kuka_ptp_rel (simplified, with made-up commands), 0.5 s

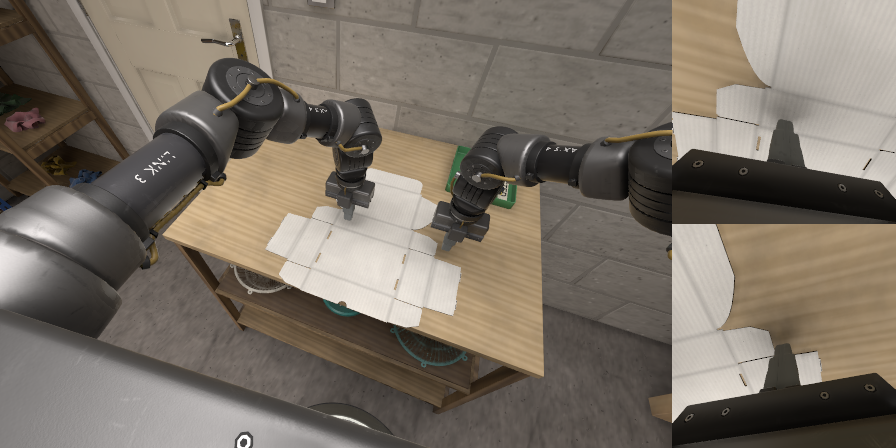R joints 90 7 -124 69 -58 11 -19, 596 -134 39, 0 0 -100, -11 -99 0, 0. L joints 88 2 -125 56 -59 17 -37, 625 124 39, 0 1 -100, -11 -99 -1, 0. Torso joints 774. Base. Head 15 52. Camera 123 20 663, 59 16 -79, 27 -96 0

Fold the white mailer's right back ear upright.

R: PTP_REL {A1 -1.74, A2 -1.11, A3 -0.70, A4 -2.87, A5 0.90, A6 0.26, A7 -1.07}
L: PTP_REL {A1 -1.57, A2 -0.75, A3 -0.90, A4 -2.57, A5 1.16, A6 0.51, A7 -1.10}
